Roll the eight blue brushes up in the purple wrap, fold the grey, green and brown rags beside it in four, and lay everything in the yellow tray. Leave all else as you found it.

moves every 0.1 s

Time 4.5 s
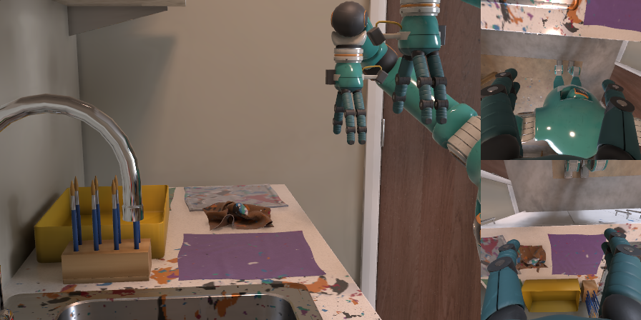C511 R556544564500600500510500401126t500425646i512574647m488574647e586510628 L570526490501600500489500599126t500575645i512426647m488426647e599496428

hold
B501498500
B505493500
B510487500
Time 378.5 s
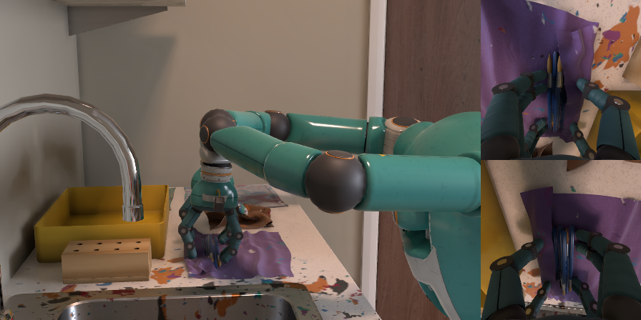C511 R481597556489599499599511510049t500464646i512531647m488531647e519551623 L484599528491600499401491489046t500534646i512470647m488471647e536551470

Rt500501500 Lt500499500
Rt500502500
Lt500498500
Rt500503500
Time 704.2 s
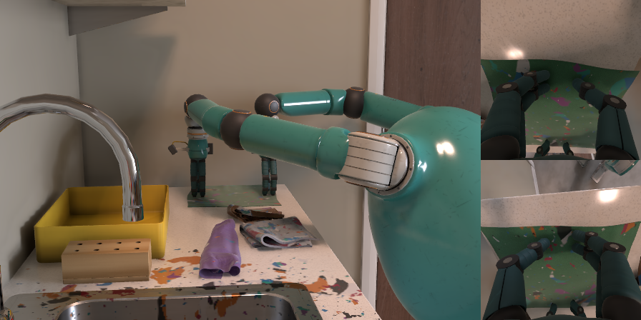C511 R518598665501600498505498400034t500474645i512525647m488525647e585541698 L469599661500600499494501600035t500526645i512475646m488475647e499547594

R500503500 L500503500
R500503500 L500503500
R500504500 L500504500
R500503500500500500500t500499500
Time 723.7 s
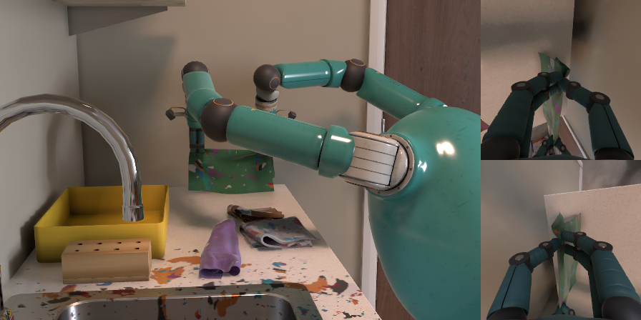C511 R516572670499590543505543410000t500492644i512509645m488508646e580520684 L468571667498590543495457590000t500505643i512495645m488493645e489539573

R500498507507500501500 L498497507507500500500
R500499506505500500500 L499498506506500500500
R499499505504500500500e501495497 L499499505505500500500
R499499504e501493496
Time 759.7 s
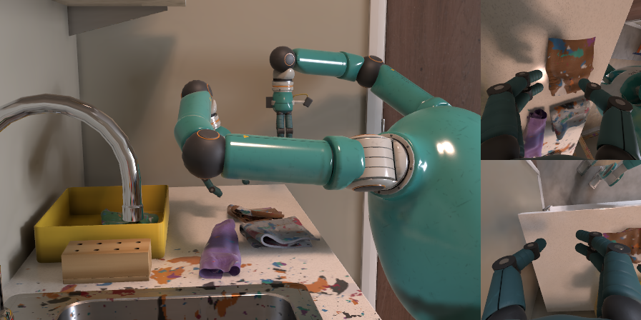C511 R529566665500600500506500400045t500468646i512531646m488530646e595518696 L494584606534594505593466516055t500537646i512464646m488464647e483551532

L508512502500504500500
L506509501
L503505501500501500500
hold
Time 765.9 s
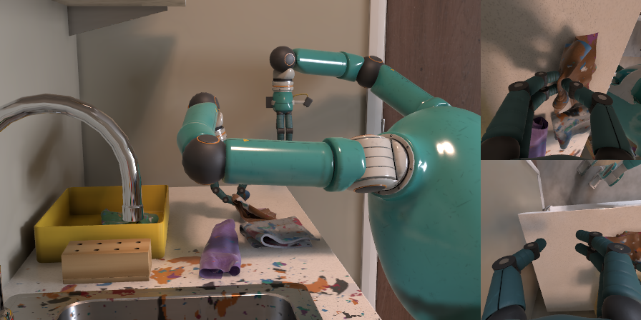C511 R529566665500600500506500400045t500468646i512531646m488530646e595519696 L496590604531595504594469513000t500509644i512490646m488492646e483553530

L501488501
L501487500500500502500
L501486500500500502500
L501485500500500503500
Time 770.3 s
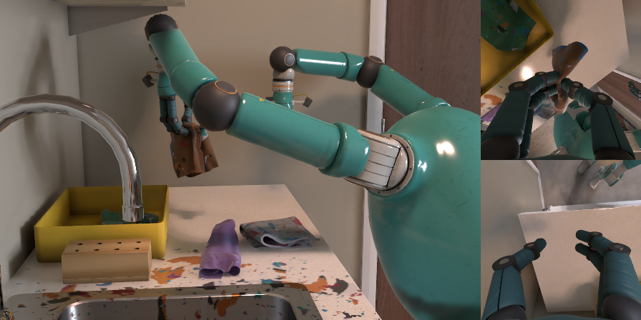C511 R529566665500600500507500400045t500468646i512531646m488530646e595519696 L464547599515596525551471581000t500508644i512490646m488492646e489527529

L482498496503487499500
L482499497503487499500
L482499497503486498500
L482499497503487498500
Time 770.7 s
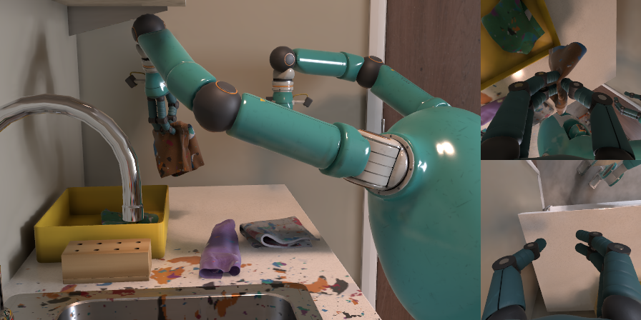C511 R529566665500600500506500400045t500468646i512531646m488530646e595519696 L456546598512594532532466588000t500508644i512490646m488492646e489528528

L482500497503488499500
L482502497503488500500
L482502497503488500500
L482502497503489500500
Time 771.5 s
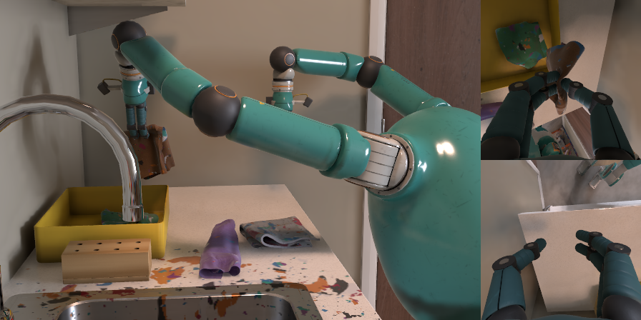C511 R529566665500600500506500400045t500468646i512531646m488530646e595519696 L440548596500591542501458591000t500508644i512490646m488492646e489530526

L487503498504491500500
L489504498504493500500
L493507499503496500500
L497510500502498500500
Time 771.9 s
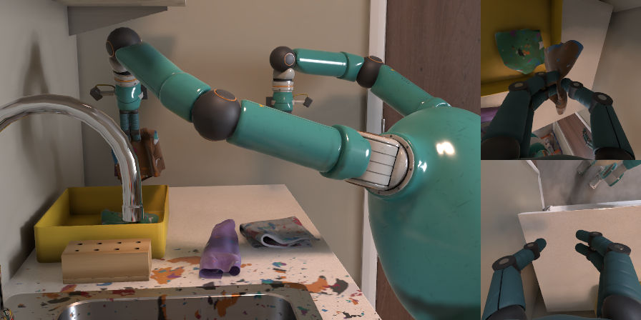C511 R529566665500600500506500400045t500468646i512531646m488530646e595519696 L436551595496588547493453588000t500508644i512491646m488492646e489531524

L499512501502498500500
L499513500503498500500
L498514500503498500500
L498514500503499501500
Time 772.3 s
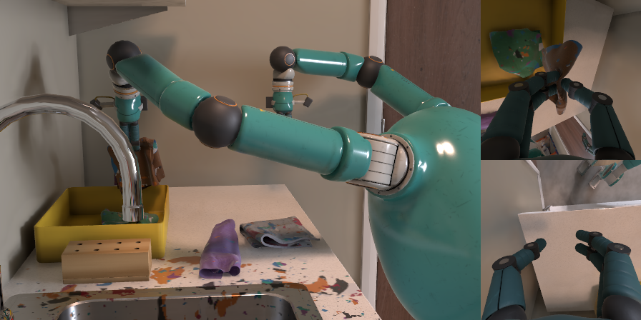C511 R529566665500600500506500400045t500468646i512531646m488530646e595519696 L435557596494587550490450586000t500508644i512491646m488492646e489534520

L499514500503499501500
L500513501502499500500
L499511501502499500500
L499508500
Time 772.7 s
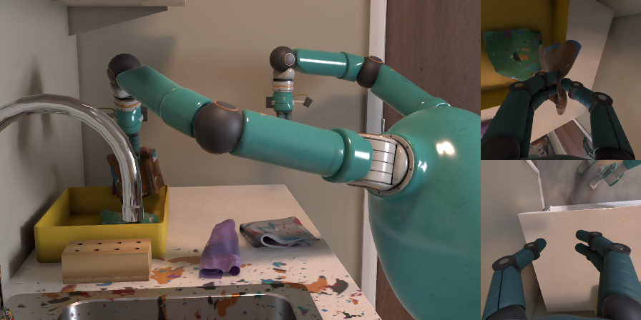C511 R529566665500600500506500400045t500468646i512531646m488530646e595519696 L435562596493585553489447584000t500508644i512491646m488492646e490536516

L499504500
L500501500
hold
hold
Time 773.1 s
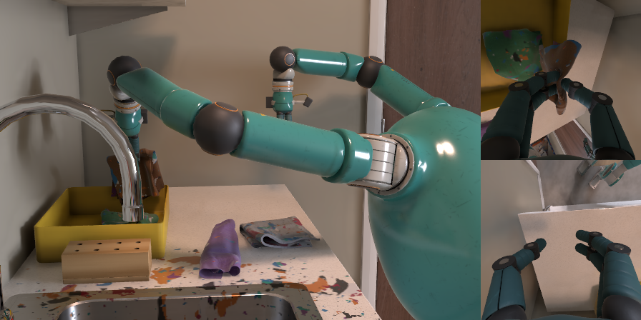C511 R529566665500600500506500400045t500468646i512531646m488530646e595519696 L435563596493585553489447584000t500508644i512491646m488492646e490536516

hold
hold
hold
hold
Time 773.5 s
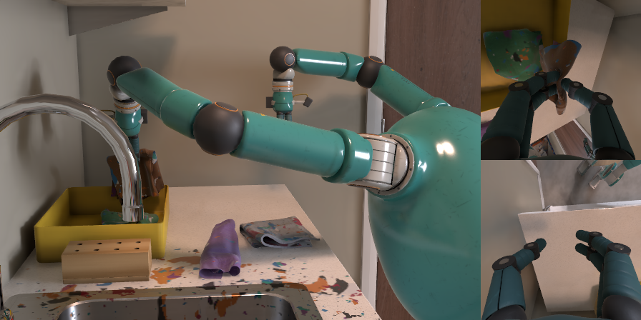C511 R529566665500600500506500400045t500468646i512531646m488530646e595519696 L435563596493585553489447584000t500508644i512491646m488492646e490536516

hold
hold
hold
L499503500
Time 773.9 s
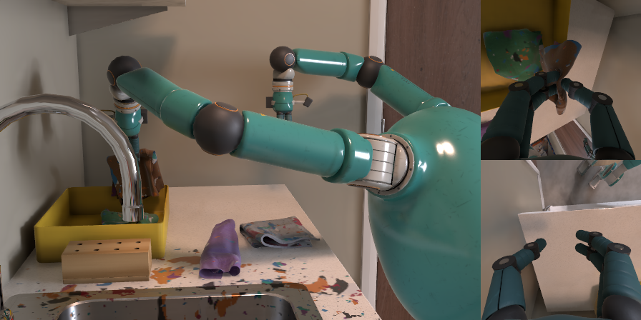C511 R529566665500600500506500400045t500468646i512531646m488530646e595519696 L435563596493585553489447584000t500508644i512491646m488492646e490536516

L498506500501500500500
L498508499502500500500
L497509499502500500500
L497510499502500500500
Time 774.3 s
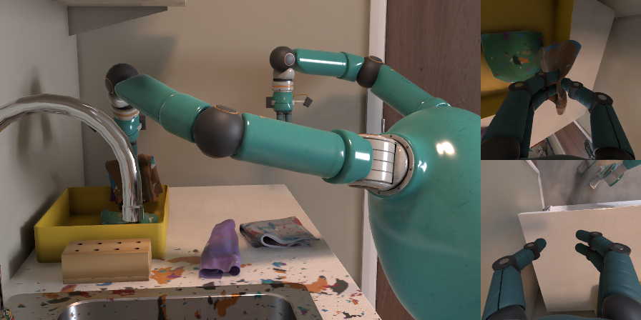C511 R529566665500600500506500400045t500468646i512531646m488530646e595519696 L434567596493583555489445583000t500508644i512491646m488492646e490537514

L497510499502500500500
L497510499502500500500
L498510499502500500500e503498495
L499509498502500501500e503498494
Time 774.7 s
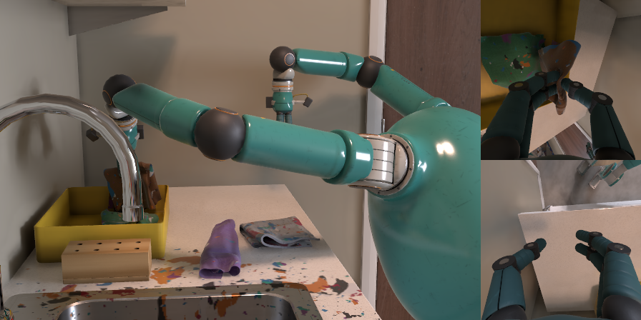C511 R529566665500600500506500400045t500468646i512531646m488530646e595519696 L433571595493582557490442581000t500508644i512491646m488492646e491538513

L499508497502500501500
L499510497502500500500
L499509496503500500500
L500508496
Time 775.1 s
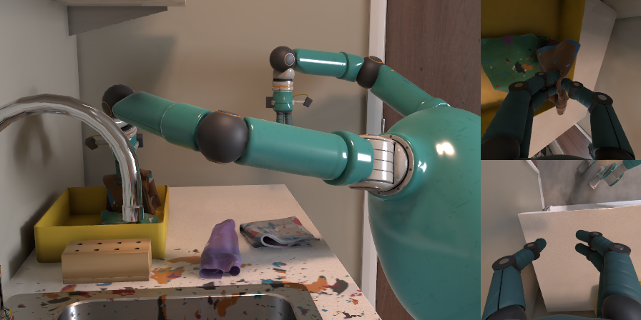C511 R529566665500600500506500400045t500468646i512531646m488530646e595519696 L433575594492580560490439579000t500508644i512491646m488492646e492539510

L500508495502500500500
L500508496503500500500
L499509495
L500508495502500500500
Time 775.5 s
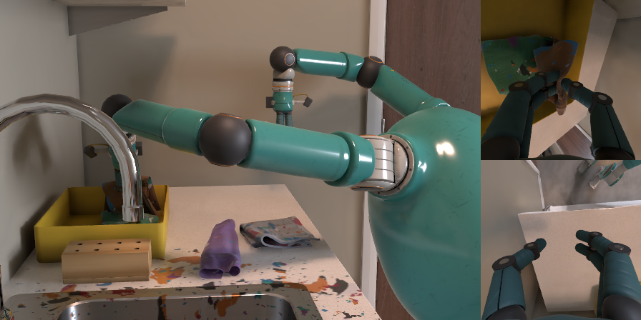C511 R529566665500600500506500400045t500468646i512531646m488530646e595519696 L432579592492578563490437577000t500508644i512491646m488492646e493540507

L500507495
L500507494501500501500
L500508494502500501500
L500507494
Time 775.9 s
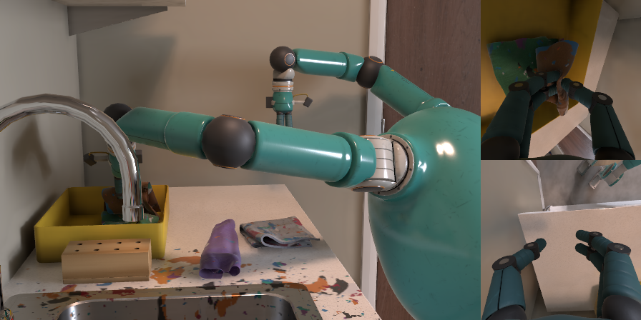C511 R529566665500600500506500400045t500468646i512531646m488530646e595519696 L432582589491576565491435575000t500508644i512491646m488492646e495540504

L500506494501500500500
L500507494501500500500
L500507493501500500500
L500507493501500500500
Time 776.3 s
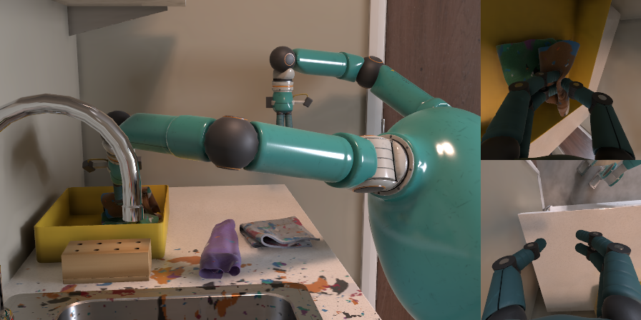C511 R529566665500600500506500400045t500468646i512531646m488530646e595519696 L433585587491575566491434574000t500508644i512491646m488492646e496541502

L500507494501500500500
L501507494501500500500
L501506493501500500500
L500506492
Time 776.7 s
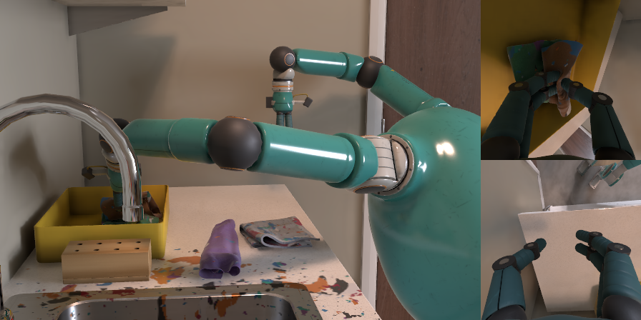C511 R529566665500600500506500400045t500468646i512531646m488530646e595519696 L433587584491574567491432573000t500508644i512491646m488492646e497541500

L500506492
L501506492501500500500
L501506493
L501506493
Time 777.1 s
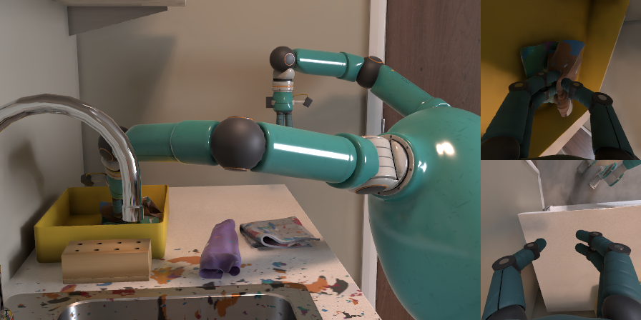C511 R529566665500600500506500400045t500468646i512531646m488530646e595519696 L433590580491573568491432573000t500508644i512491646m488492646e499540498

L501505494
L500504495
L500503496
hold
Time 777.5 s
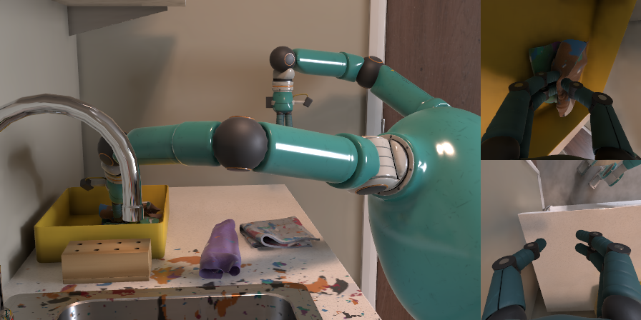C511 R529566665500600500506500400045t500468646i512531646m488530646e595519696 L433592578491573568491432573000t500508644i512491646m488492646e499540497

L500501499
hold
hold
hold
L500500497
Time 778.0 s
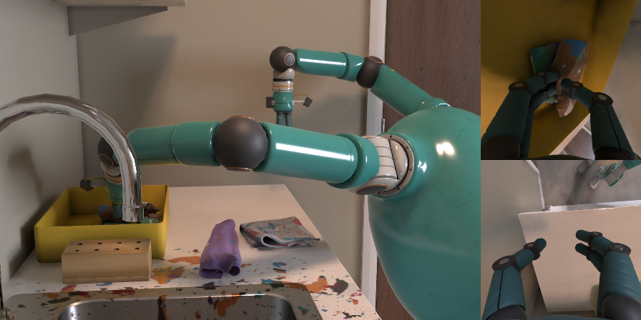C511 R529566665500600500506500400045t500468646i512531646m488530646e595519696 L433592578491573568491432573000t500508644i512491646m488492646e499540497

L501500494
L501501493
L501501494
L500499498t500496498i500503498m500503498
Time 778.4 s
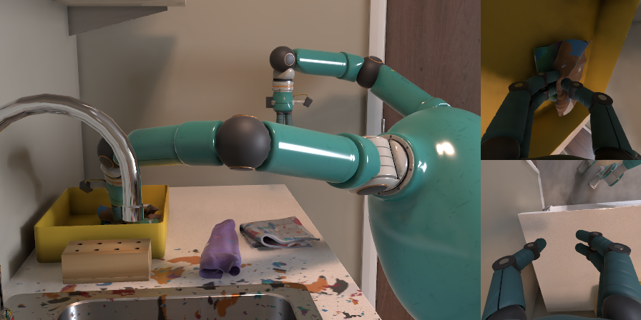C511 R529566665500600500506500400045t500468646i512531646m488530646e595519696 L434592575491573568491432573000t500508644i512491646m488492646e501540496

L500497502t500502500i500499500m500497500
L499496504t500511501i500490501m500489501
L499497504t500508501i500494501m500493501
L500497502t500514501i500488501m500487501
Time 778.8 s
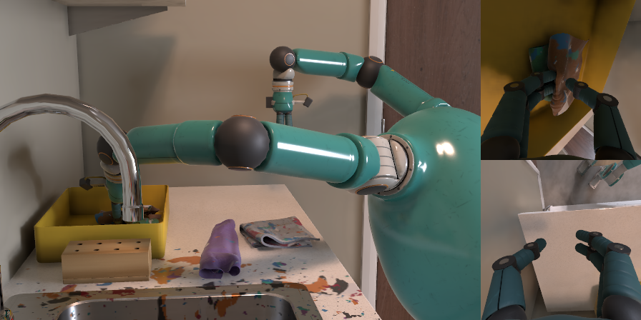C511 R529566665500600500506500400045t500468646i512531646m488530646e595519696 L433591577491573568491432573016t500517645i512484646m488484646e500540496

L500496501t500505500i500496500m500495500
L500496500t500510500i500489500m500489500
L500497499t500508500i500491500m500491500
L501497495m500493500
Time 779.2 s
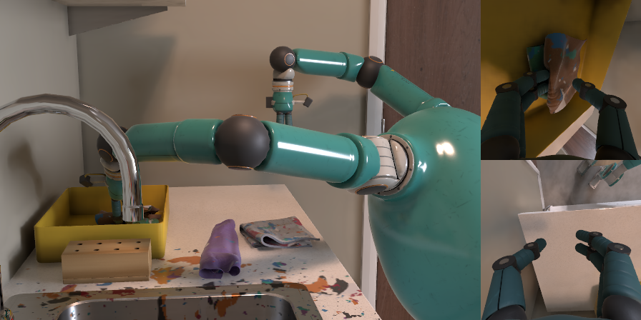C511 R529566665500600500506500400045t500468646i512531646m488530646e595519696 L434589577491573568491432573038t500528645i512473647m488473647e500539496

L501498492
L501498491
L501497490
L501493490
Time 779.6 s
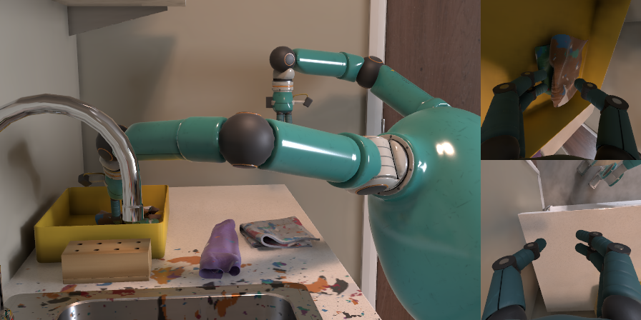C511 R529566665500600500506500400045t500468646i512531646m488530646e595519696 L434588572491573568491432573042t500530645i512471647m488471647e502538494

L501489491
L501485493
L501484495t500502500i500499500m500498500
L501487495498501500500
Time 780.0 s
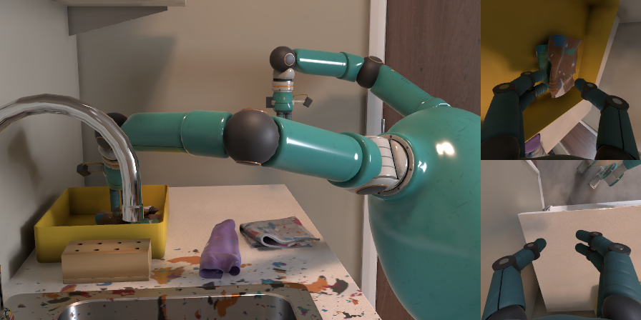C511 R529566665500600500506500400045t500468646i512531646m488530646e595519696 L435581569491573567491432573043t500531645i512471647m488470647e504537493

L502490493495501499500i500499500
L503489491493502499500i500499500
L503487490492503499500
L503487489491503499500
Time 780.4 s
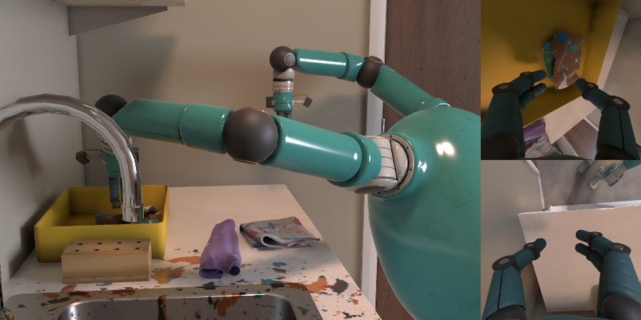C511 R529566665500600500506500400045t500468646i512531646m488530646e595519696 L436576565495580559493441580045t500532645i512470647m488469647e504536493

L503487489491502499500
L503489490492502500500
L503491493494502500500
L501496496
